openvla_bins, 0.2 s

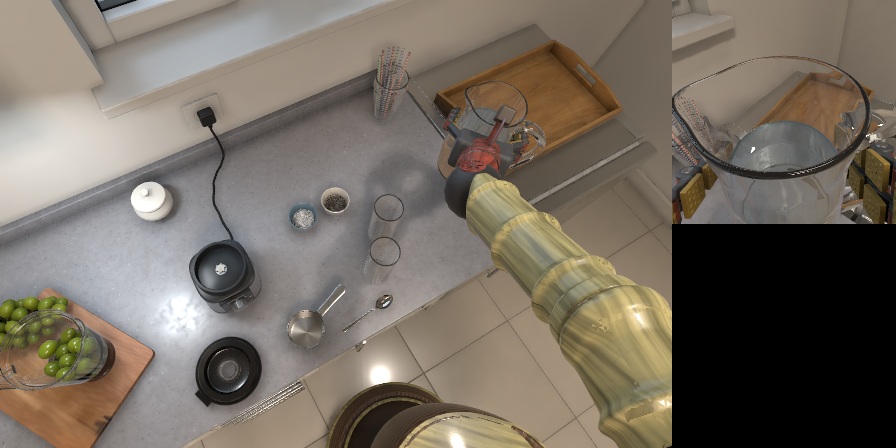R 289 -192 815, 34 -52 78, 91 39 -13, 105. Camera 964, 4 -39 -92

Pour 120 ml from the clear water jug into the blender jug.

102 139 119 128 125 120 185
